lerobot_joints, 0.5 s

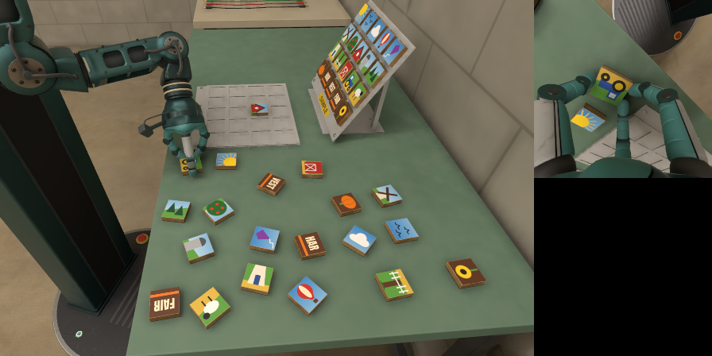R joints -50 -13 102 -40 -101 -75, 260 99 835, 2 -3 -100, -51 86 -3, 42, tips 0 -52 154, 15 9 151, -16 9 152. Torso joints 811. Base. Camera 603 -464 1378, -19 70 -69, 96 27 1
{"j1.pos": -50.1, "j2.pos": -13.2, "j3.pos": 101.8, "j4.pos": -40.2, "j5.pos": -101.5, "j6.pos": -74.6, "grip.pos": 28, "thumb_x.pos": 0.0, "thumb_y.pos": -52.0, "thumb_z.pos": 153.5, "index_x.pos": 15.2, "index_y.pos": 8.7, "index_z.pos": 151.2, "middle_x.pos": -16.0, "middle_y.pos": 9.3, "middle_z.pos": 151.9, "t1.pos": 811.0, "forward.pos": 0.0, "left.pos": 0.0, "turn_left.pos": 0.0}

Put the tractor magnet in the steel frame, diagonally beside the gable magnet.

{"j1.pos": -50.9, "j2.pos": -14.0, "j3.pos": 107.3, "j4.pos": -41.0, "j5.pos": -104.8, "j6.pos": -76.3, "grip.pos": 18, "thumb_x.pos": 0.0, "thumb_y.pos": -46.5, "thumb_z.pos": 153.3, "index_x.pos": 14.3, "index_y.pos": 8.4, "index_z.pos": 151.0, "middle_x.pos": -14.2, "middle_y.pos": 8.3, "middle_z.pos": 150.8, "t1.pos": 811.0, "forward.pos": 0.0, "left.pos": 0.0, "turn_left.pos": 0.0}
